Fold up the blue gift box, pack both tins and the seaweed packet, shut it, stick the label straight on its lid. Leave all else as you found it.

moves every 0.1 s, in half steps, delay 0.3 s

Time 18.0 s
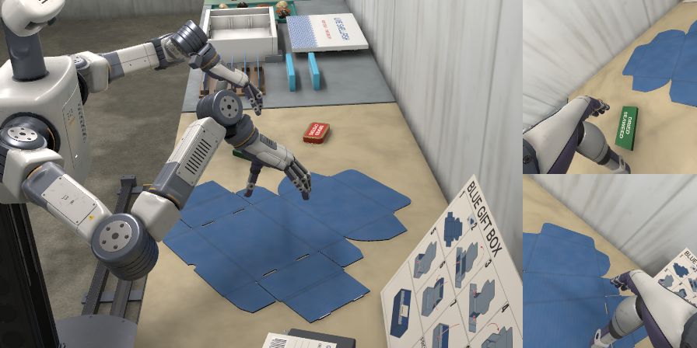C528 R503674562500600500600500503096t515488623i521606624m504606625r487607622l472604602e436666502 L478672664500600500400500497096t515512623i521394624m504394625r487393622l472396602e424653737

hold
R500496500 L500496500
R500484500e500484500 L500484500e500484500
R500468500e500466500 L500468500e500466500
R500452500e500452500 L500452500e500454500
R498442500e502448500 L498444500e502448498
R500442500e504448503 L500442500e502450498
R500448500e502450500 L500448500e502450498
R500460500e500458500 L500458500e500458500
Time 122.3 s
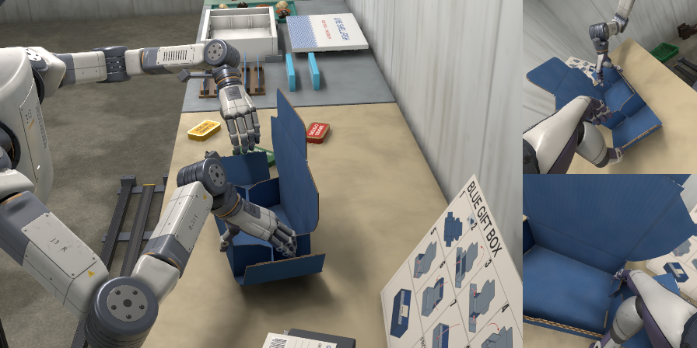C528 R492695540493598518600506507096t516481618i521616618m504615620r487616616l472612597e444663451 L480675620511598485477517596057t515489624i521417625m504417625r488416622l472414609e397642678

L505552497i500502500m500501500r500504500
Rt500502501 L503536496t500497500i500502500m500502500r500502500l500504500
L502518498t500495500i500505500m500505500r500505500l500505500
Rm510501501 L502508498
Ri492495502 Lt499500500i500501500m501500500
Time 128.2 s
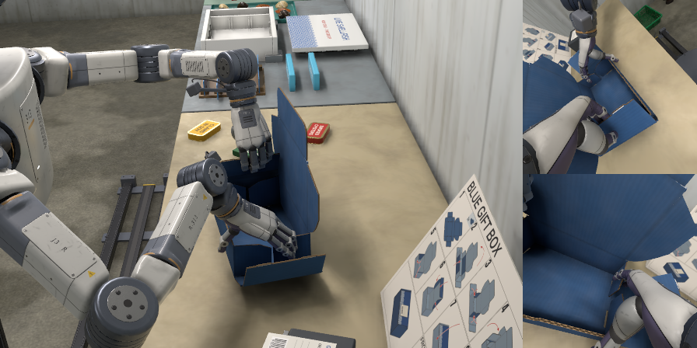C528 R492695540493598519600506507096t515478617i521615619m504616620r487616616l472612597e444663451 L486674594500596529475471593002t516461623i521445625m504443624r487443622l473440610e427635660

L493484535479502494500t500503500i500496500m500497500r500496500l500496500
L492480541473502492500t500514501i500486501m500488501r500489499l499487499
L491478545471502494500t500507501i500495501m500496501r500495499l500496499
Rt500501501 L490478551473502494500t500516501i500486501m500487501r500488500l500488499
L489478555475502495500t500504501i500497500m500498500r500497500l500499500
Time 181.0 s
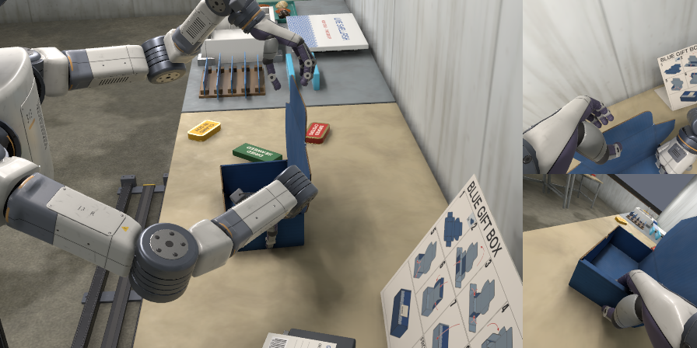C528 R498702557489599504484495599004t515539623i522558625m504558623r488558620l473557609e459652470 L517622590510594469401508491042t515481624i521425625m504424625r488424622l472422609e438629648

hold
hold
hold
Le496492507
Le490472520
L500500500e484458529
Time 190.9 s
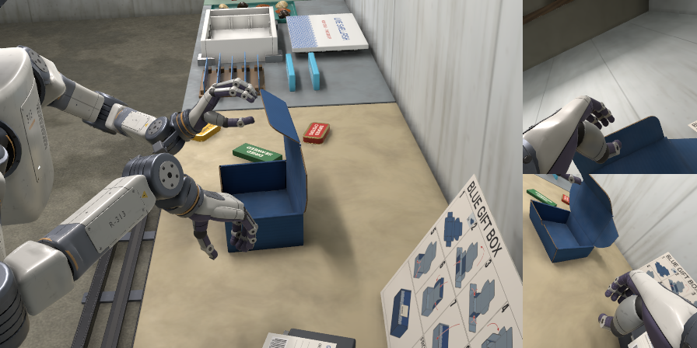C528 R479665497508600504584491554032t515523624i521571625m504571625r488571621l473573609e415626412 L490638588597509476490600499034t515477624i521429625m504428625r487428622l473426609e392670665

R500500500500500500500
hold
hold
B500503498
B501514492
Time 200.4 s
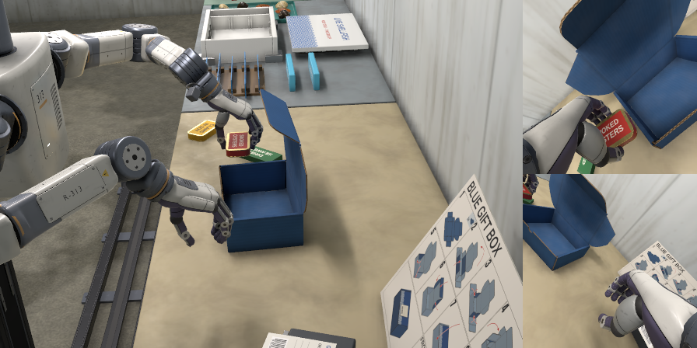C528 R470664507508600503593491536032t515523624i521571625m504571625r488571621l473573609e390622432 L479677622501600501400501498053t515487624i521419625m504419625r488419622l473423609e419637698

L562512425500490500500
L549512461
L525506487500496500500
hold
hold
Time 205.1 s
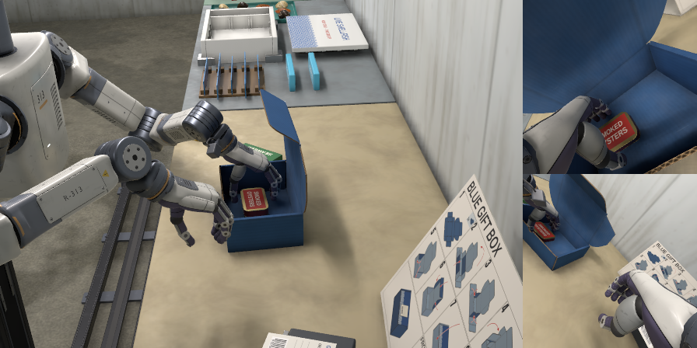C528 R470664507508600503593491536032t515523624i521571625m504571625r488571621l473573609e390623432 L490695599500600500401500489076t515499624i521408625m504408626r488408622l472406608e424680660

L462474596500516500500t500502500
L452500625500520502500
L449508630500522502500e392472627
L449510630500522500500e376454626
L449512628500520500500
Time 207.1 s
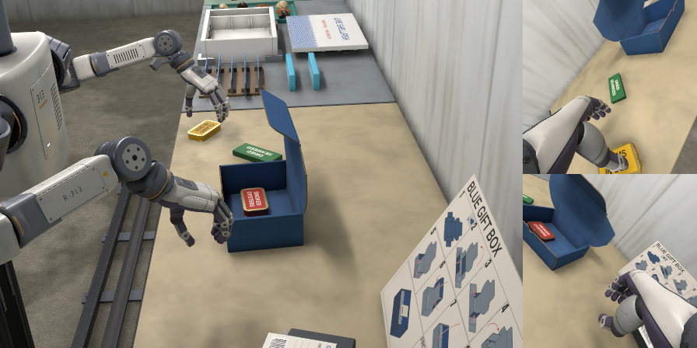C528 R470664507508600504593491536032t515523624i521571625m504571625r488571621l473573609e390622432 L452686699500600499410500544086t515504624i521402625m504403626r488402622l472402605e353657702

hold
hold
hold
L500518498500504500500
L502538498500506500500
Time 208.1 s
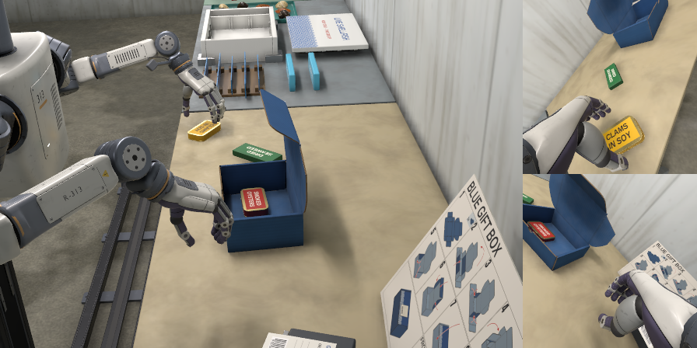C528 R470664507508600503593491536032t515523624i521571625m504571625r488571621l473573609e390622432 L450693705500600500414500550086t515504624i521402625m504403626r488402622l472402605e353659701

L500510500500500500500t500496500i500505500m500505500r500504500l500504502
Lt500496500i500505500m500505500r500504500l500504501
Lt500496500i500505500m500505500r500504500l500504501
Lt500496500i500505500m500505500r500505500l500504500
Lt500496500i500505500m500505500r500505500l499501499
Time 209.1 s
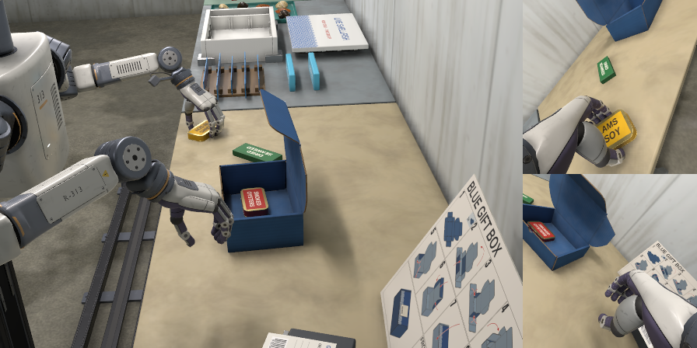C528 R470664507508600503593491536032t515523624i521571625m504571625r488571621l473573609e390623432 L450703705500600500414500551058t515490625i521419625m504417625r488416622l474418611e352661700

Lt500498500i500501500m500500499r500500499
Lt500490500i500505500m500500499r500501500
Lt500483498i500508499m500502499
Lt500481498i500510499m500505500r500502500
hold
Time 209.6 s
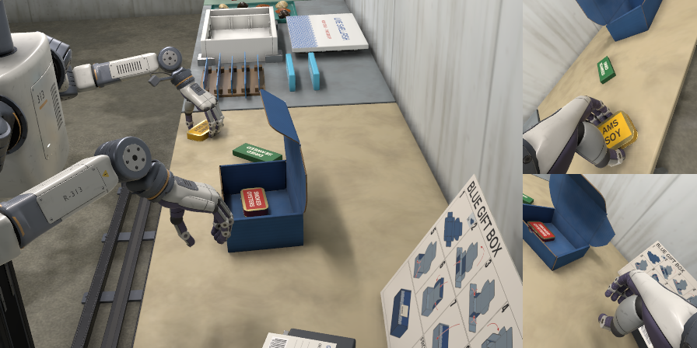C528 R470664507508600503593491536032t515523624i521571625m504571625r488571621l473573609e390623432 L450703705500600500414500551057t515491625i521420626m504420625r488421621l473411609e352661700

Lt500482498i500511499m500506499r500503499
L500500500
L500496500
L500488500
L500472500
L501448496
L508432479500498500500
L519428449500492500500
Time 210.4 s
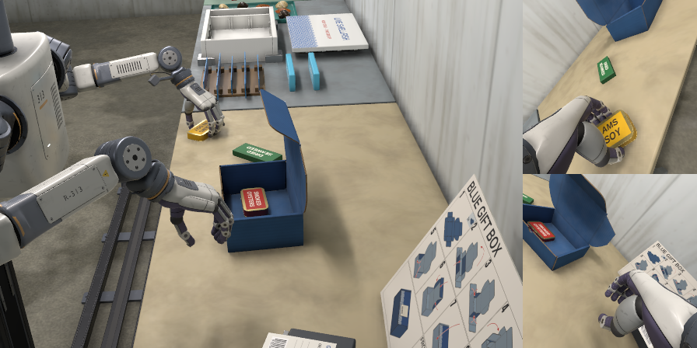C528 R470664507508600503593491536032t515523624i521571625m504571625r488571621l473573609e390623432 L450702705500600500414500551053t515489624i521421626m504420625r487420621l473410609e352660700

L530436414500486500500
L537450389500484500500
L542462374500482500500e534468523
L543472370500482500500e549454530
L541476382498482500500e557444532
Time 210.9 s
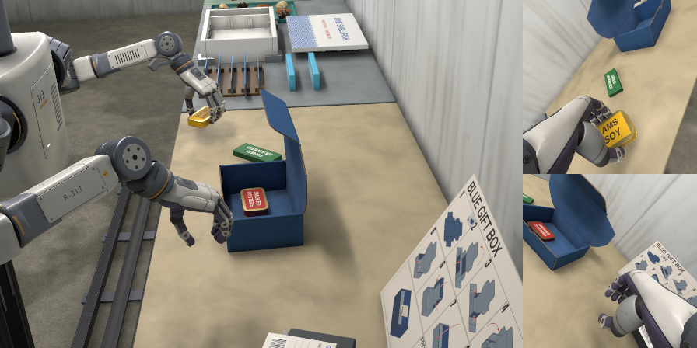C528 R470664507508600503593491536032t515523624i521571625m504571625r488571621l473573609e390623432 L453688696500600500412500547053t515489624i521421626m504420625r487420621l473410609e354657702

L531484408498486500500
L524488431498490500500
L518492442498492500500
L517490444498492500500e547466512
L519492445500492500500e551506500
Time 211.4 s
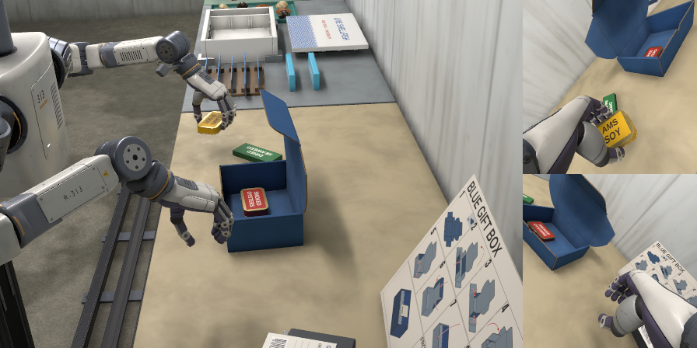C528 R470664507508600503593491536032t515523624i521571625m504571625r488571621l473573609e390622432 L463681665499600500406499533053t515489624i521421626m504420625r487420621l473410609e368643710

L523492439500492500500
L523492435500492500500
L522490433498490498500t499482498
L527490420500488498500
L536488393500486500500
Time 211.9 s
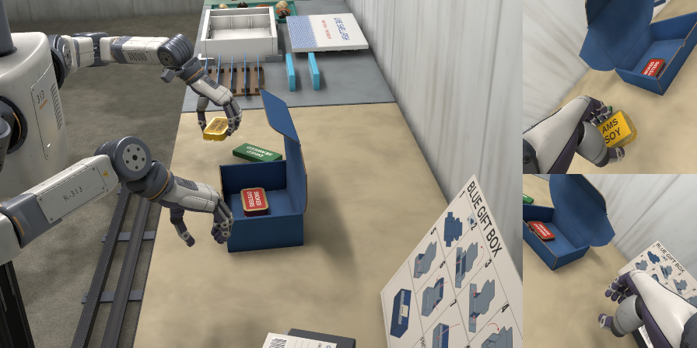C528 R470664507508600503593491536032t515523624i521571625m504571625r488571621l473573609e390623432 L467679651499600500404499527053t515489624i521421626m504420625r487420621l473410609e382647708

L544488372500484500500
L546488364500482500500
L544490366500482500500
L542490366500482500500
L543494368500482500500
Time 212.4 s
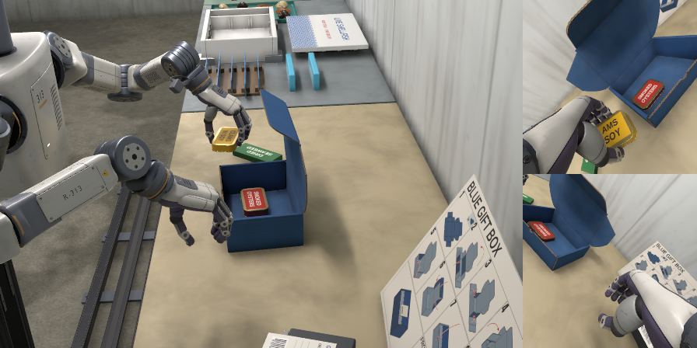C528 R470664507508600503593491536032t515523624i521571625m504571625r488571621l473573609e390623432 L474677630500600499401500517053t515489624i521421626m504420625r487420621l473410609e404664694

L543498368500482500500
L543504368500482500500
L543510368500482498500e562488376
L535512389500484498500e549474408
L525514419500488498500e538468444
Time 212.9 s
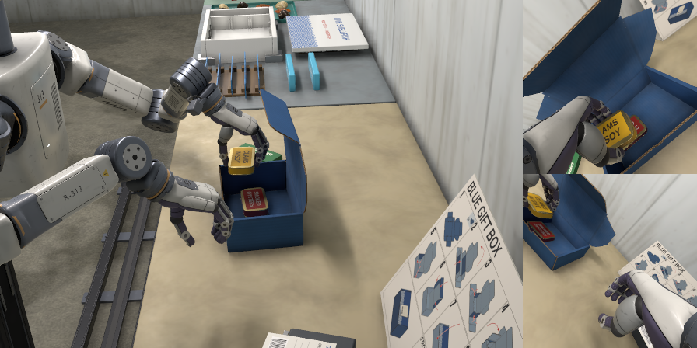C528 R470664507508600503593491536032t515523624i521571625m504571625r488571621l473573609e390623432 L485675597499600500400499501053t515489624i521421626m504420625r487420621l473410609e432671662

L515510454e524474474
L508506483498498500500
hold
hold
hold
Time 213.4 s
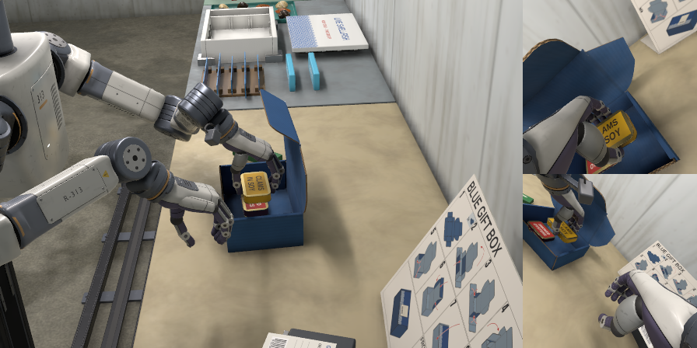C528 R470664507508600503593491536032t515523624i521571625m504571625r488571621l473573609e390622432 L493678572500600500401500489053t515489624i521421626m504420625r487420621l473410609e443665641

L502514500e502494511
L504534501e502492519
L506558501e494504519
L504576501e483522515
L500584500
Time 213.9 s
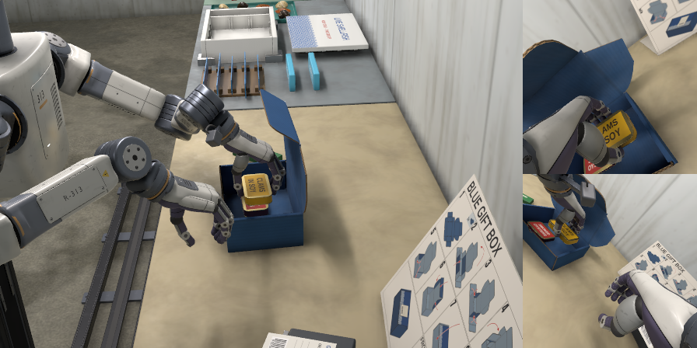C528 R470664507508600503593491536032t515523624i521571625m504571625r488571621l473573609e390623432 L493680572500600500401500489053t515489624i521421626m504420625r487420621l473410609e443664643

L500578500
L500558500
L500540502t500486499i499508499m501504500r500502500
L500520502t500495500i500503500m500501500r500501500
Lt500501500i500499500m500499500r500499500l500499500
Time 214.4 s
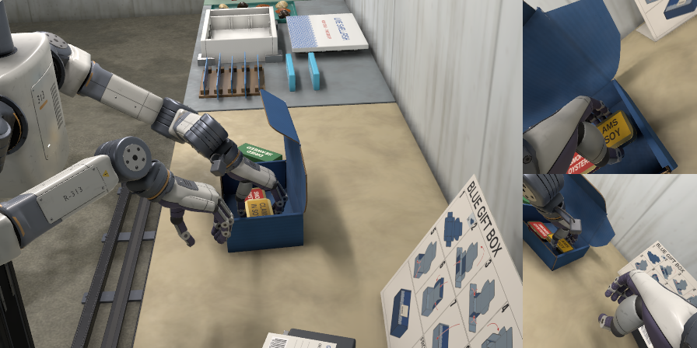C528 R470664507508600503593491536032t515523624i521571625m504571625r488571621l473573609e390623432 L494698572500600500401500489053t515489624i521421626m504420625r487420621l473410609e439670645

Lt500503500i500497500m500497500r500497500l500497499
Lt500505500i500495500m500495500r500494500l500495498
Lt500510500i500487500m500489500r500489500l500492497
Lt500507500i500490500l500496498
Lt500503500r500494500l500501500
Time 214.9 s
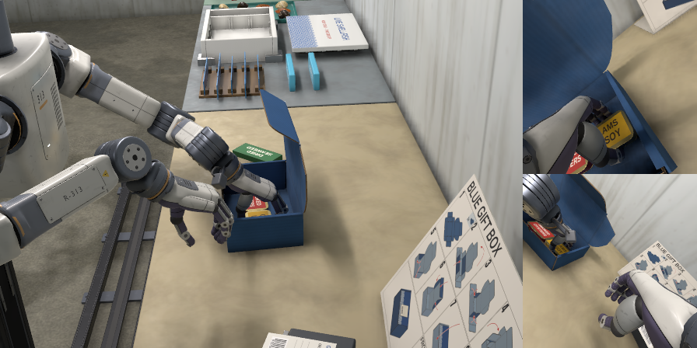C528 R470664507508600503593491536032t515523624i521571625m504571625r488571621l473573609e390623432 L494702573500600500401500489057t515491625i521419626m504419625r487419621l473409609e438672646

hold
Ll500503502
Ll500503501
Ll500502501
Ll500500501
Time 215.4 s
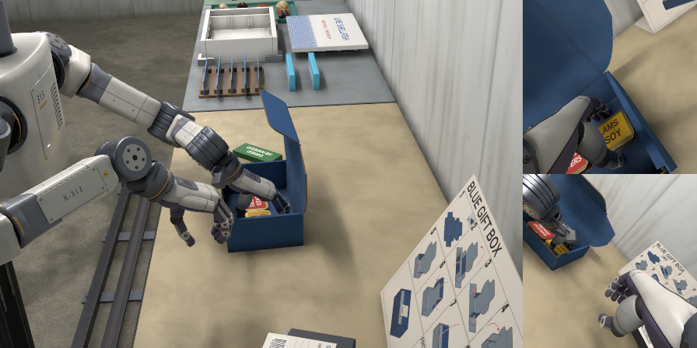C528 R470664507508600503593491536032t515523624i521571625m504571625r488571621l473573609e390623432 L494702573500600500401500489075t515498625i521408626m504408625r487408622l473406607e438672646

hold
Ll500499500
hold
hold
L500488500
L500470500
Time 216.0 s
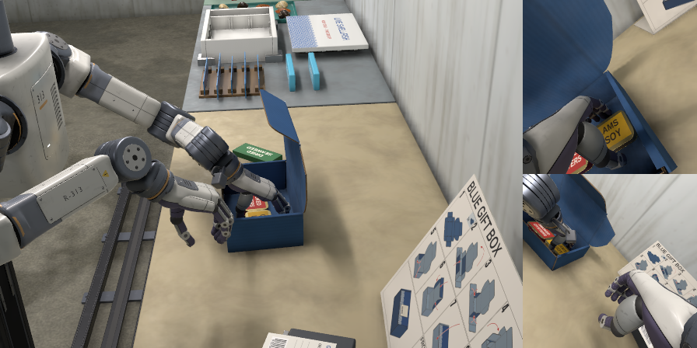C528 R470664507508600503593491536032t515523624i521571625m504571625r488571621l473573609e390623432 L494702573500600500401500489075t515498625i521408626m504408625r487408622l473408608e438672646

L500444498
L500422500t500503500i500498500m500497500r500497500l500497499e526466495
L496408509500498500500
L489410524500494500500t500504500i500496500m500496500r500496500l500497499
L475438560500486500500l500498499
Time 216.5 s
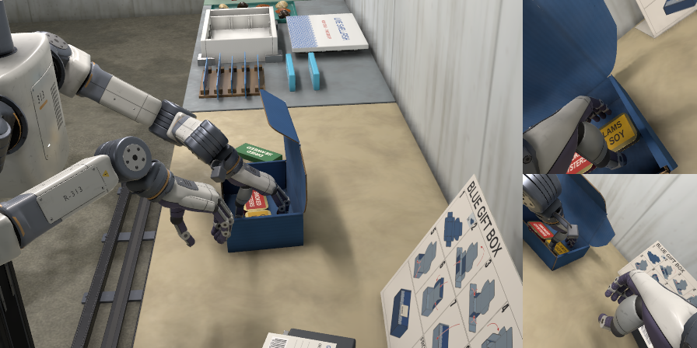C528 R470664507508600503593491536032t515523624i521571625m504571625r488571621l473573609e390623432 L494695572500600500401500489076t515498625i521408626m504408625r487408622l473407608e441668645

L462472594502476500500
L457498622502472502500e462510584
L459502632500470502500e452508594
L468502638500468502500e445504597
L474502638502468500500e440498594
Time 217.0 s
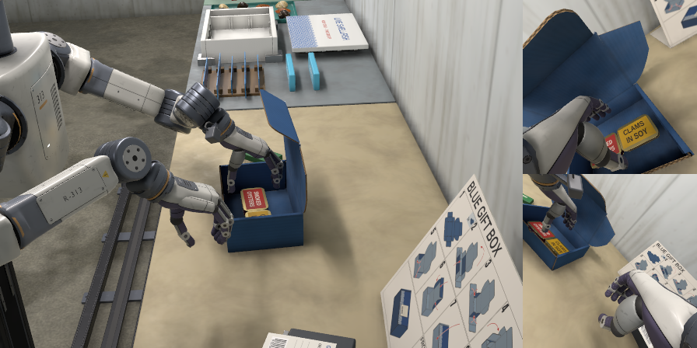C528 R470664507508600504593491536032t515523624i521571625m504571625r488571621l473573609e390623432 L488679586501600500403501477084t515503625i521404626m504404625r487403622l473403606e439665655

L479502641502468500500e436492593
L486502638502468500500e435486587
L496504640500468502500e432482582
L504508640500470502500e431476576
L515514638502470500500e435474566
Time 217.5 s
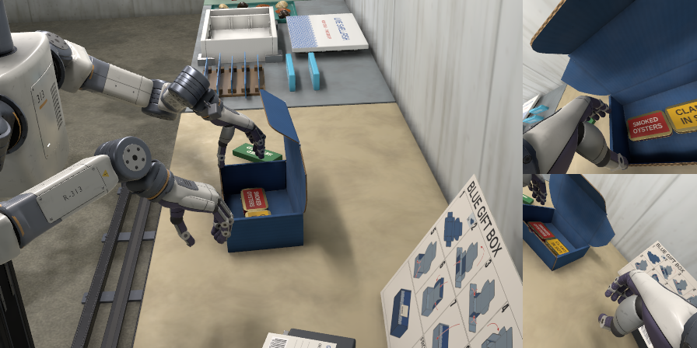C528 R470664507508600504593491536032t515523624i521571625m504571625r488571621l473573609e390623432 L481680620500600500412500453084t515503625i521403626m504404625r487403622l473403606e424664679

L526518634502470500500
L540526616502470500500
L546532593500474500500
L537526559500482498500
L521514527
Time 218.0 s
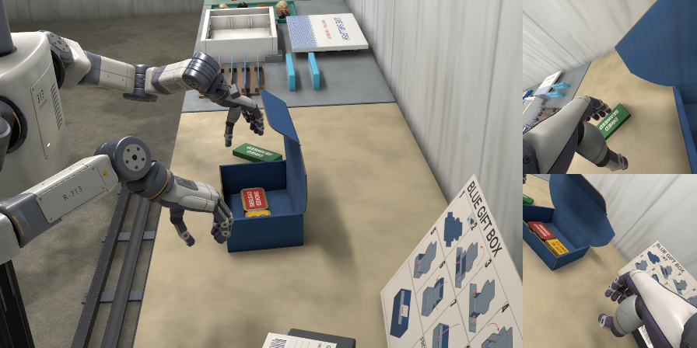C528 R470664507508600503593491536032t515523624i521571625m504571625r488571621l473573609e390622432 L484682650500600500426500433084t515503625i521403626m504404625r487403622l473403606e412660692

L507504506502498498500
hold
hold
hold
hold
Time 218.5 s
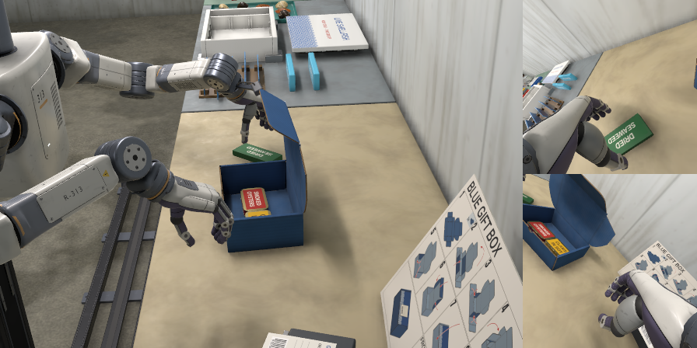C528 R470664507508600503593491536032t515523624i521571625m504571625r488571621l473573609e390622432 L491687664500600500435500424084t515503625i521403626m504404625r487403622l473403606e410659694

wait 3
L500518500
L500538500
L500560500
L502568500t500496500i500504500m500505500r500505500l500501501
L502564500498500502500
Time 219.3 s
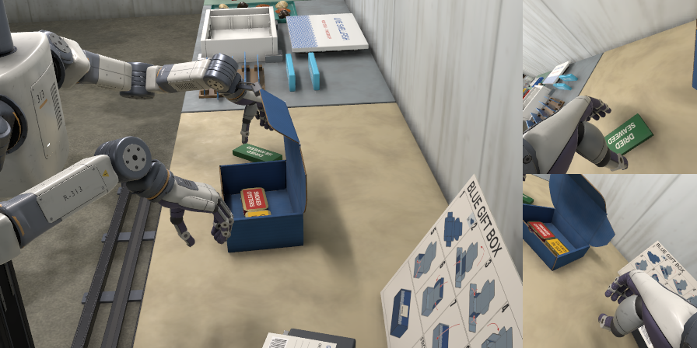C528 R470664507508600503593491536032t515523624i521571625m504571625r488571621l473573609e390622432 L491689664500600500435500424084t515503625i521403626m504404625r487403622l473403606e409660693

L500544500i500504500m500505500r500505500l500503501e494508499
L500524500t500497500i500504500m500505500r500505500l500505502
Lt500497500i500504500m500505500r500505500l500506502
Lt500497500i500504500m500505500r500505500l499506501
Lt500497500i500504500m500505500r500505500l499504500
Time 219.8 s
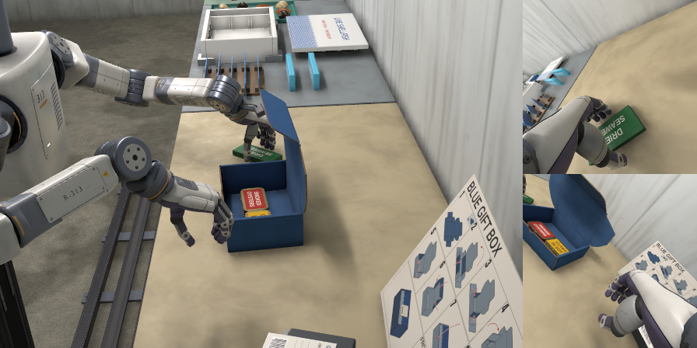C528 R470664507508600503593491536032t515523624i521571625m504571625r488571621l473573609e390623432 L491703664499600499435499424076t515499625i521408626m504409625r487409622l473407608e407664693

Lt500497500i500504500m500505500r500505500l499500499
Lt500497500i500504500m500505500r500505500l499498498
Lt500497500i500504500m500505500r500505500
Lt500497500i500504500m500505500r500505500
Lt500497500i500504500m500505500r500505500l500503499
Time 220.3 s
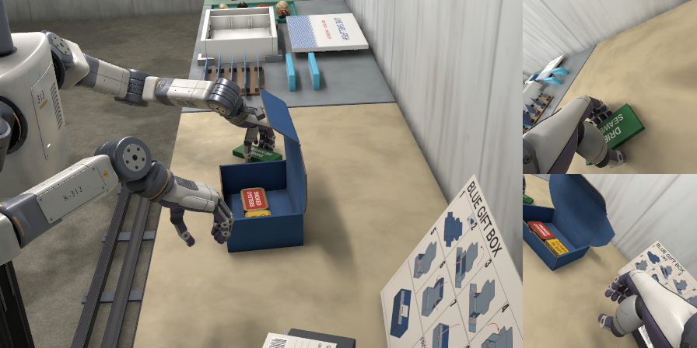C528 R470664507508600503593491536032t515523624i521571625m504571625r488571621l473573609e390623432 L491703664499600499435499424064t515494625i521414626m504417625r487417622l473417611e407664693

Lt500496500i500505500m500505500r500505500l500506500
Li500505500m500505500r500505500l500506500
Lt500501500i500505500m500500499r500505500l500506500
Li500506500m500499500r500499500l500506500
Li500502500l500506500
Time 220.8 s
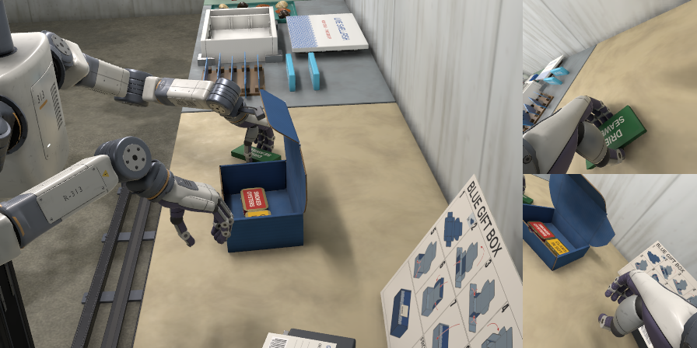C528 R470664507508600503593491536032t515523624i521571625m504571625r488571621l473573609e390623432 L491703664499600499435499424054t515491625i521421626m504423626r487424622l473420609e407664693

Lt500494500m500502500r500501500
Lt500490499i500502499m500504499r500501500
Li500503499
Li500506499m500504499r500502500l500501500
L500496500t500492500
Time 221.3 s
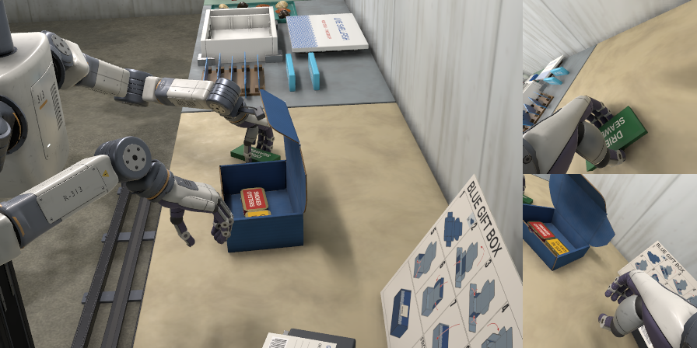C528 R470664507508600503593491536032t515523624i521571625m504571625r488571621l473573609e390623432 L491703664499600499435499424055t515493625i521424626m504423626r487425622l473427609e407664693

L500488500
L500472500i500504500
L498448498
L490426488500506500500
L474412468500514500500
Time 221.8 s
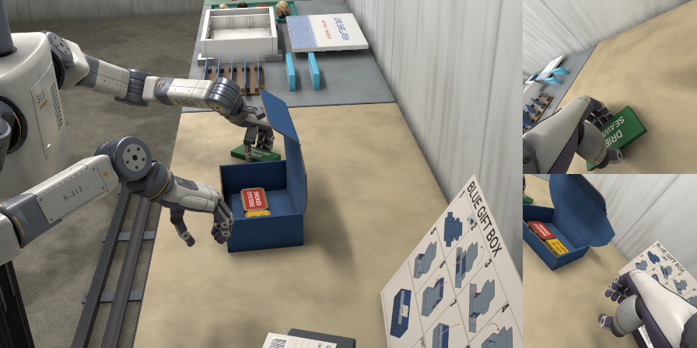C528 R470664507508600503593491536032t515523624i521571625m504571625r488571621l473573609e390623432 L491702664499600499435499424052t515492624i521425625m504425625r487426622l473429609e407663693

L461410441500522500500
L457420412502528500500e528486493
L464436388500532500500
L473452374500534500500e561498459
L485466364500534500500e576480458
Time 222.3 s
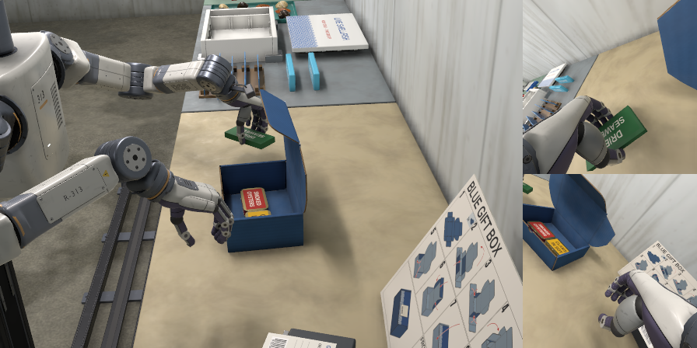C528 R470664507508600503593491536032t515523624i521571625m504571625r488571621l473573609e390623432 L487685658500600499429499430052t515492624i521424626m504425625r487426622l473429609e409659694

L492476360500534500500e586452458
L500486361500534500500e586438456
L508496363500534502500e585442446
L519506365500534502500e576468428
L532514366498534500500e564496415
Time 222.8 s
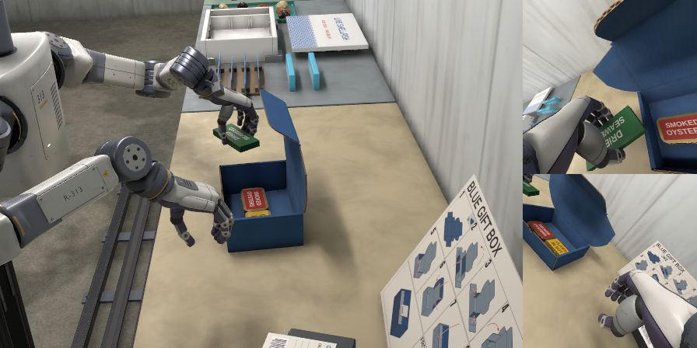C528 R470664507508600503593491536032t515523624i521571625m504571625r488571621l473573609e390622432 L481673624501600500411501455052t515492624i521424626m504425625r487426622l473429609e429652683

L541522380498532500500e549508418
L548528404498528500500e534510433
L544524435500520500500e521504455
L527516469
L512506492
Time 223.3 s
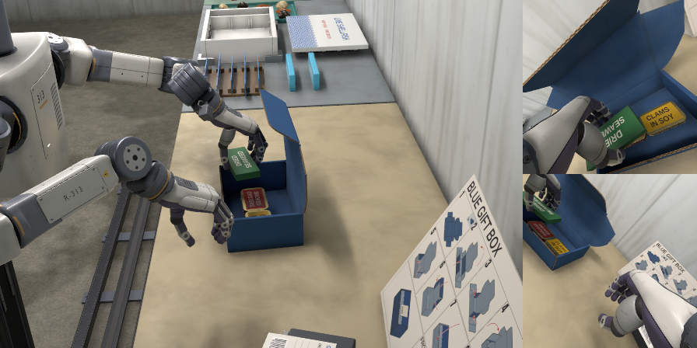C528 R470664507508600503593491536032t515523624i521571625m504571625r488571621l473573609e390623432 L486675594500600501402500479052t515492624i521424626m504425625r487426622l473429609e443648668

L504502501498500498500
hold
hold
L496516499498500502500
L494534499
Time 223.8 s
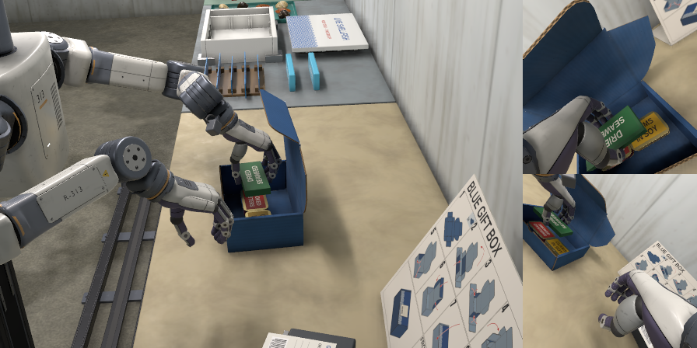C528 R470664507508600503593491536032t515523624i521571625m504571625r488571621l473573609e390622432 L492678586500600501401500488052t515492624i521424626m504425625r487426622l473429609e445649661

L494558501
L498572502
L498574500
L500560500t500494500m500502500
L500538500t500498500i500501500m500501500r500501500
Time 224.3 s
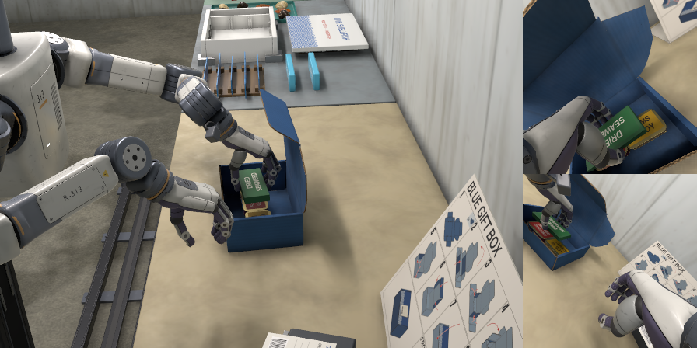C528 R470664507508600503593491536032t515523624i521571625m504571625r488571621l473573609e390622432 L491684585500600500401500488052t515492624i521424626m504425625r487426622l473429609e444652662

L500520500t500501500i500499500m500499500r500499500l500499500
Lt500503500i500496500m500497500r500496500l500496500e502496502
Lt500505500i500495500m500495500r500494500l500494500
L500500500t500510500i500485500m500485500r500486500l500482500
Lt500505500i500488500m500487500r500486500l500485500
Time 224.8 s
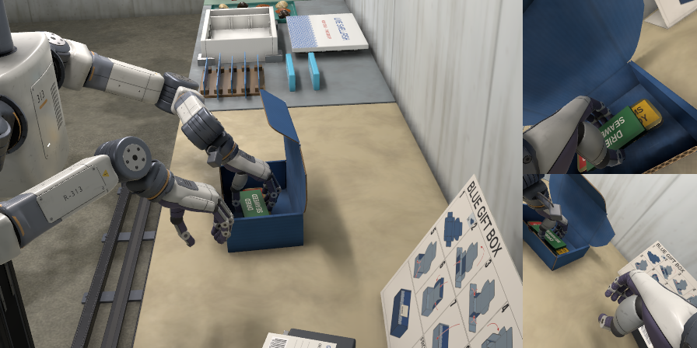C528 R470664507508600503593491536032t515523624i521571625m504571625r488571621l473573609e390622432 L491697586500600500401500488054t515493624i521423626m504424625r487425622l473428609e441658662

Lt499500500l500488498
Lt500496500
hold
hold
hold
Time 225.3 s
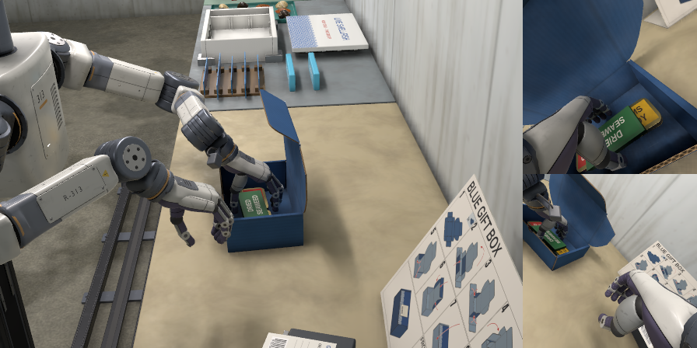C528 R470664507508600503593491536032t515523624i521571625m504571625r488571621l473573609e390622432 L491697585500600500401500488075t515499624i521409626m504410625r487409622l473409608e441657663

R500496500 L500494500
R500482500e500482500 L500482500e500482500
R500464500e500464500 L500464500e500464500
R500450500e500452500 L500450500e500450500
R498446500e500452500 L500446500e500450500
R500448500e500450500 L500448500e500450500
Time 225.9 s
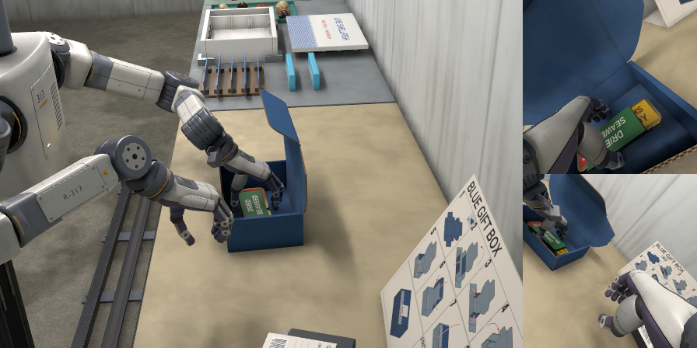C528 R470661507508600503593491536032t515523624i521571625m504571625r488571621l473573609e390619432 L491695585500600500401500488073t515497624i521409626m504409625r487409622l472408608e441654663

R500458500e500450500 L500458500e498454500
R500478500e500468500 L500476500e498470500
R500492500
L500502500
hold
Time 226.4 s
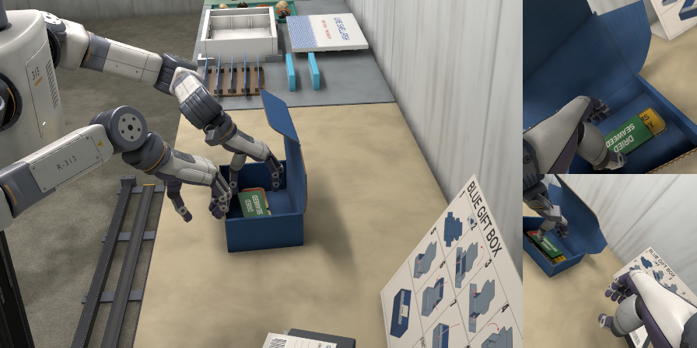C528 R470649507508600503593491536032t515523624i521571625m504571625r488571621l473573609e390608432 L491683586500600500401500488073t515497624i521409626m504409625r487409622l472408608e441642663

hold
hold
L482482498
L465466499
L462460498
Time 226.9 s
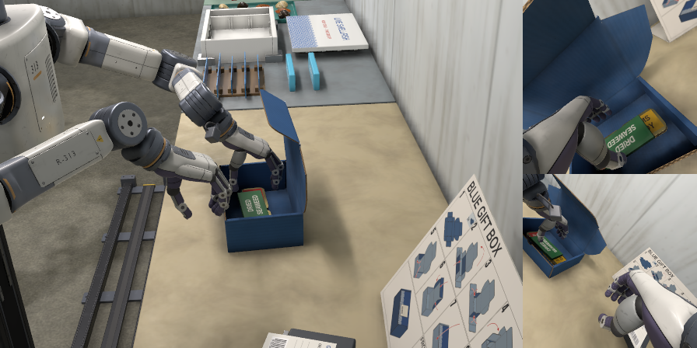C528 R470649507508600503593491536032t515523624i521571625m504571625r488571621l473573609e390608432 L491683586500600500401500488073t515497624i521409626m504409625r487409622l472408608e441643663

L467466499
L482480500
L492492500
hold
hold
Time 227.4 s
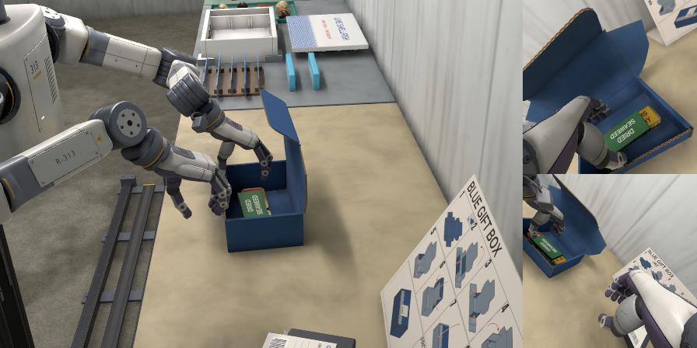C528 R470649507508600503593491536032t515523624i521571625m504571625r488571621l473573609e390608432 L484676585500600499401500488073t515497624i521409626m504409625r487409622l472408608e441641663

B500500501
B500500511
B500500526
B500500536
B500500532
B500500518
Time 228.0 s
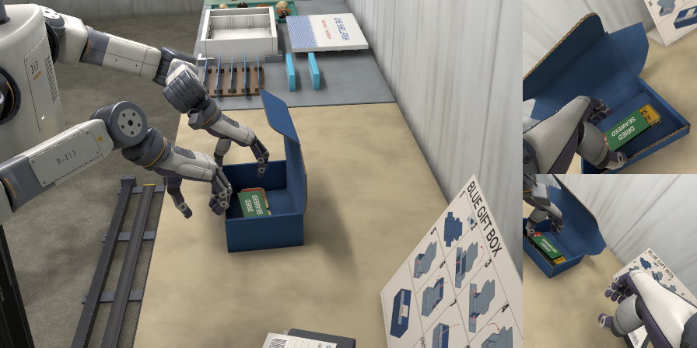C528 R470649508508600504592491537032t515523624i521571625m504571625r488571621l473573609e392608433 L483675586500600500401500487073t515497624i521409626m504409625r487409622l473408608e440641664

hold
hold
hold
hold
hold
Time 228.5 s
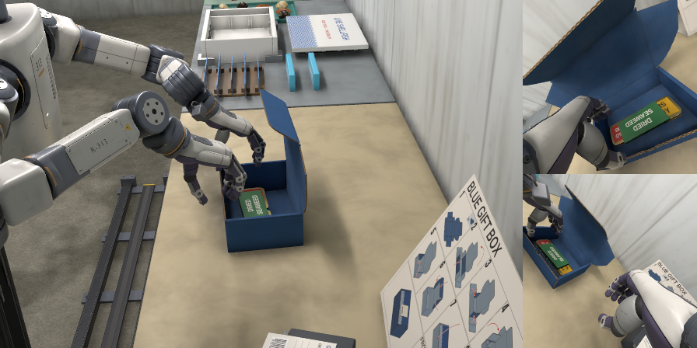C528 R475649518508600504589491545032t515523624i521571625m504571625r488571621l473573609e403608436 L481675597500600499402500479073t515497624i521409626m504409625r487409622l472408608e432641671

hold
hold
hold
R524500511510508502500t500495500i500505500m500505500r500505500l500505500 L494484521495500497500t500495500i500503500m500505500r500504500l500504501
R550502525520516502500t500494500i500506500m500506500r500506500 L490466549485500493500i500509500r500510500l500509501
